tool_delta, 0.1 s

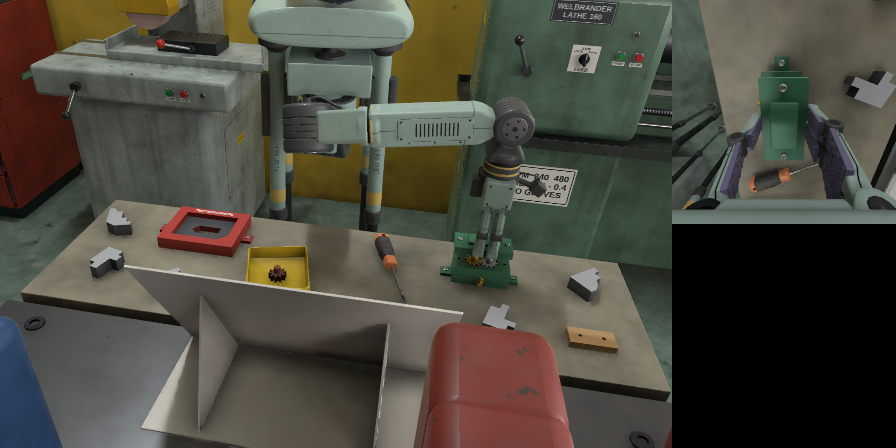R 311 600 899, -1 100 0, -17 -1 -98, 54. Base. Camera 1594, 2 54 84, 100 -3 0

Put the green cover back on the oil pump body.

R505497511500501500491 B500500500
